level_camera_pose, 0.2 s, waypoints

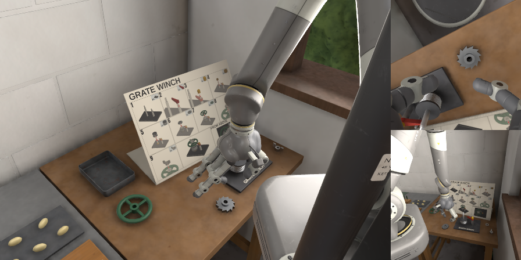R 128 634 618, 1 100 0, -95 1 -32, 51, tips 0 -38 161, 30 124 157, 0 36 163, -30 122 159. Base. Camera 726, 1 60 80, 100 -2 0
R532658405501600500405501468051t500500500i500500500m500500500r500500500 B500500500

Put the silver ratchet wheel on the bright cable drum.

R528667401501600500406501465052t500497504m500500499r500502498
